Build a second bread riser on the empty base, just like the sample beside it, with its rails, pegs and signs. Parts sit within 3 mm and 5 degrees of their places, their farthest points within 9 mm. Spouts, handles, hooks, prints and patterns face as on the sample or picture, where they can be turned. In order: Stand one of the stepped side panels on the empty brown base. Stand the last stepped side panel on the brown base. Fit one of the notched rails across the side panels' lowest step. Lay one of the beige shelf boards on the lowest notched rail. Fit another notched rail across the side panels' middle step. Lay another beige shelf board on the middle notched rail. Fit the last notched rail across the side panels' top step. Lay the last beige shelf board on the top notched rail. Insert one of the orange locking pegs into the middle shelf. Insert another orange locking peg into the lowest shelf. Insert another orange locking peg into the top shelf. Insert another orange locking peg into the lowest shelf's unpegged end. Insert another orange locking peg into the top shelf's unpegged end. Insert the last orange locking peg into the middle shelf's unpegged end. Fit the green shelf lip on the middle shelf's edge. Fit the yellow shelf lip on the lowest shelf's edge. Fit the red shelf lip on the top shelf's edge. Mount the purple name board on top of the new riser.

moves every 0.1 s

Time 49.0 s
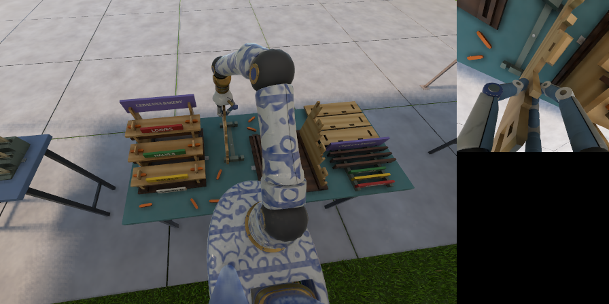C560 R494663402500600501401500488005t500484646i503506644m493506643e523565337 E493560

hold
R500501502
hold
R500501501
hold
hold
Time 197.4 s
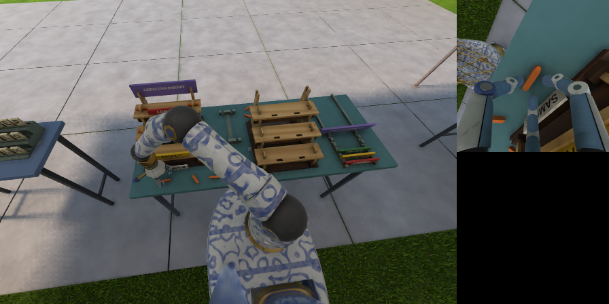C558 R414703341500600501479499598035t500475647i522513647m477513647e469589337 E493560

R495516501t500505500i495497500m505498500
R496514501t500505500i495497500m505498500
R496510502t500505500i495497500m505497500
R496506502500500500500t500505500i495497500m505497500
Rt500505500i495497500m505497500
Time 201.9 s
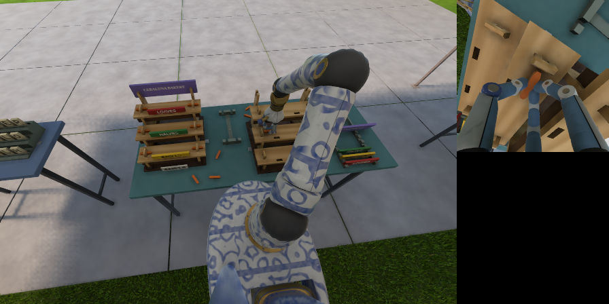C558 R552671393501600500488500599007t500483646i506506644m494506644e555560347 E493560

R504504517
hold
hold
R503495516
R503495516
hold
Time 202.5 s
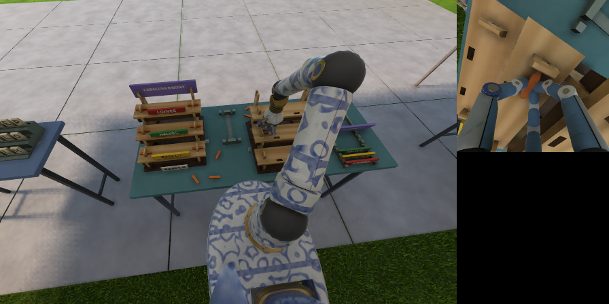C558 R552673394501600501488500599007t500483646i506506644m494506644e555561348 E493560

hold
R505495516
hold
R505495516
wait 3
Rt500505498i497497498m504497498
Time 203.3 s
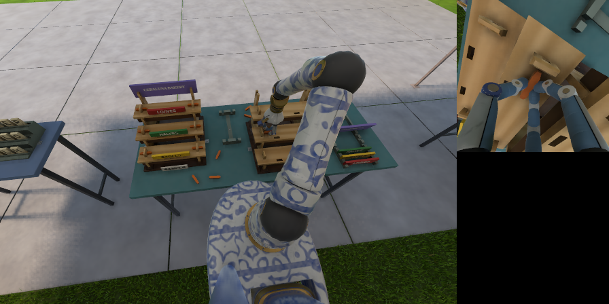C558 R553673394501600500488500599007t500483646i506506644m494506644e555561348 E493560

Rt500499500i499500500m501500500
Ri501500500m499500500
Rt500498500i501500500m498500500
Rt500498500i502501500m498501500
Rt500497500i503501500m498501500
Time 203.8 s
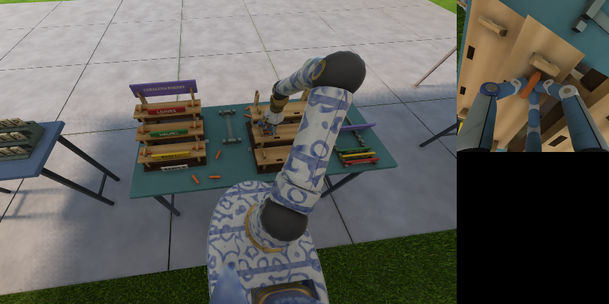C558 R553673394501600500488500599011t500481646i508507645m492507645e555561348 E493560

Rt500495500i509504501m492503501
Rt500494500i509503501m491503501
Rt500495501i508502502
Rt500496501m495501501
hold
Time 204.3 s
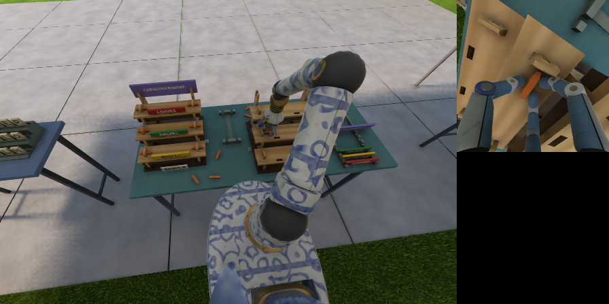C558 R553673394501600500488500599027t500475646i517511646m483511646e555561348 E493560

Rt500500501i502500501
Rt500502499i499498499m502499499
Rt500506498i494496497m507496497
R503493516t500510496i490493494m512493495
R503490515
R504488515t500497502i507504503m493504503
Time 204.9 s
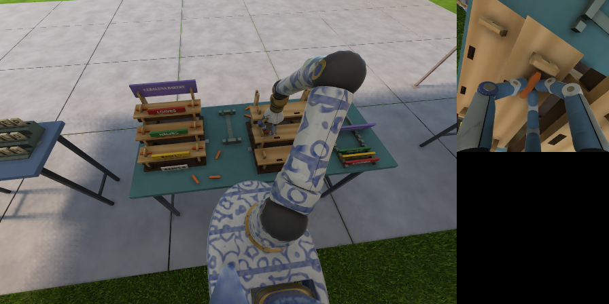C558 R553673394501600501488500599013t500481644i510507643m489506643e555561348 E493560

R505486515t500496503i512506506m488506505
R505487515t500496503i513506506m487506505
Rt500499501i504502502m496502502
Rm500500499
Rt500501499i498499499m502499499
hold
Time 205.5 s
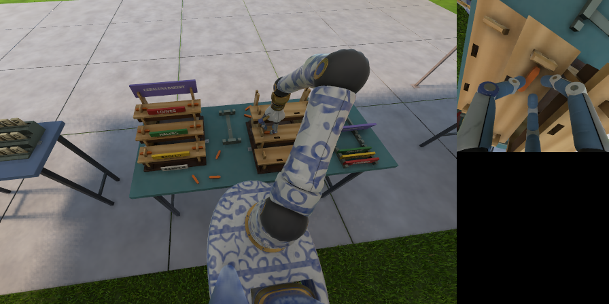C558 R553670394501600501488499599029t500478647i520512647m481511647e555560346 E493560

R505495514502502501500t500507500i493496499m505497500
R509495513502507501500t500511500i490494499m510495500
R515495512502514501500t500507497i490494495m510495496
R522495511502522501500t500502500i499499500m501499500
R526496510502526501500t500502501i498499501m502499501
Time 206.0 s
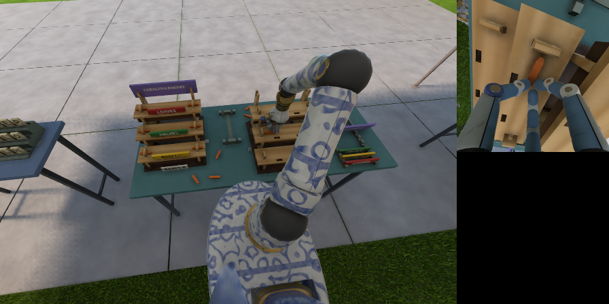C558 R558670393500600500508500600009t500487645i510506644m490506645e556559346 E493560

R526496510502526500500t500510496i490494495m511493494
R521498510502521500500t500501500i500500501m501500500
R514500510502513501500t500503499i496498498m504498498
R508503511502506500500t500500501i500500501m500500501e506470464
R501505512e504470466
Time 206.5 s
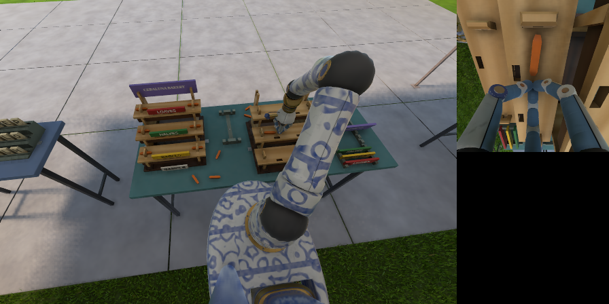C558 R566672392500600501539499592001t500491645i507504645m493504645e557560346 E493560

R496503512t500498501i502501502m498501502e499468467
R493499513
R492496513
R491496514
R489496514
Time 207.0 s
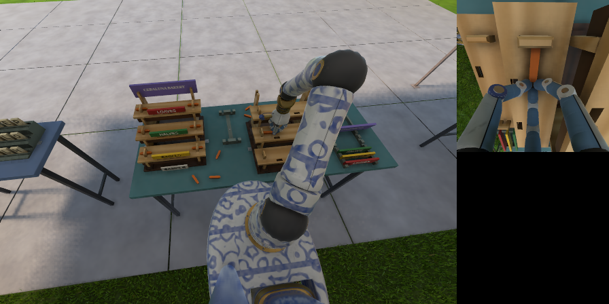C558 R560673393501600501539499592005t500490646i509505647m491505646e555560347 E493560

R488496514
R488496513
R490496513
R494495514
Ri501501500
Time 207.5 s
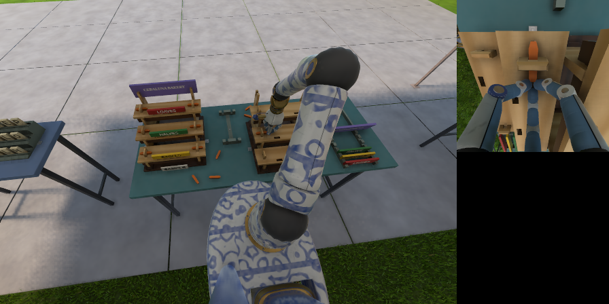C558 R553673393501600501539499592005t500489646i509505647m491505646e551559348 E493560

hold
hold
R507494513t500494500i505503500m495503500
R510491512t500489500i510505500m490506500
R508487511t500484500i513507500m486508500
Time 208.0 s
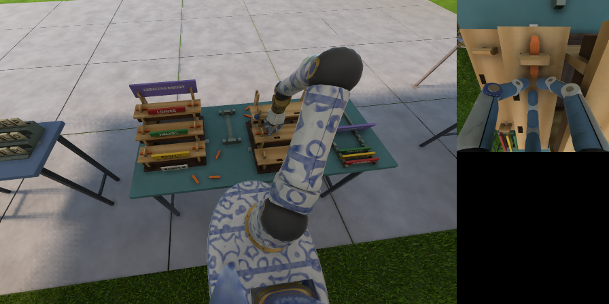C558 R554672392501600501539499592015t500484646i513508646m487508646e551559347 E493560

R503483510t500486500i512507500m487507500
R498474506501499501500
R493466500501498501500
R485462492500497501500i502501500
R477462486498496501500
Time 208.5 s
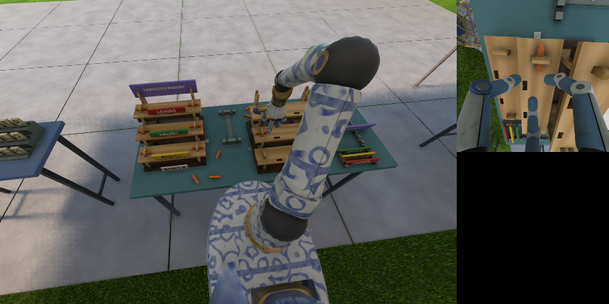C558 R549656387500600501536499593043t500470646i525515646m474515646e549550339 E493560

R472465483498496502500
R470470479497495502500
R466478475496495502500
R462487473496495502500
R458499474496494502500
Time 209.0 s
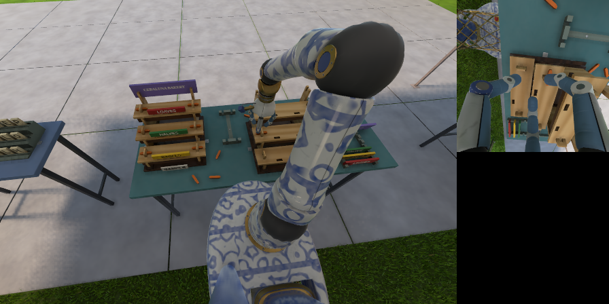C558 R531641374500600501528499596043t500470646i526515646m474515646e540538323 E493560

R455509475496494502500
R452516476495494502500
R453521477495494502500
R455529477495493502500
R459536477495493502500
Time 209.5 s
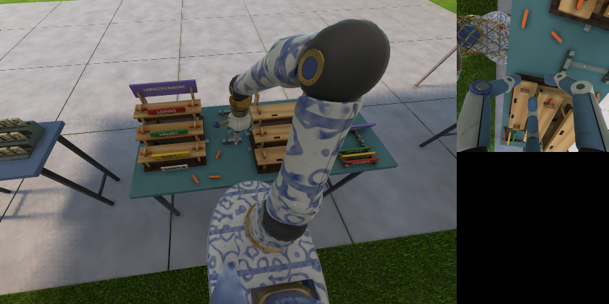C558 R507648361500600501516499599044t500470646i526515646m474515646e533536320 E493560

R464541480496494502500
R468543484498494502500
R470544487499494501500e489494486
R474546488499495501500
R476547488499495501500
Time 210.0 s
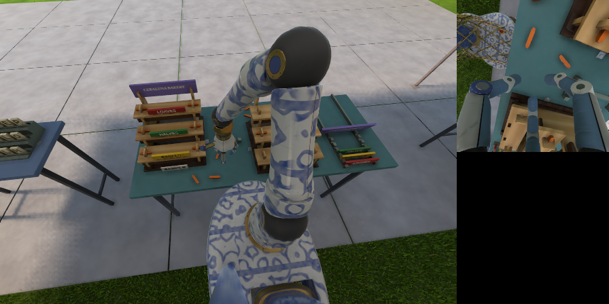C558 R494672353501600500506499600044t500470646i526515646m474515646e525545334 E493560

R475546489500495501500
R474543492501496501500
R476543494501496500500
R481540495500496499500
R487536497
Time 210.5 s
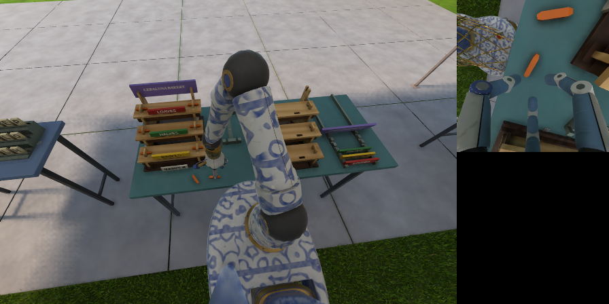C558 R484693348500600500500500600044t500470646i526515646m474515646e506560346 E493560

R493526500501499499500
R496516503
R501508506
hold
R505502507
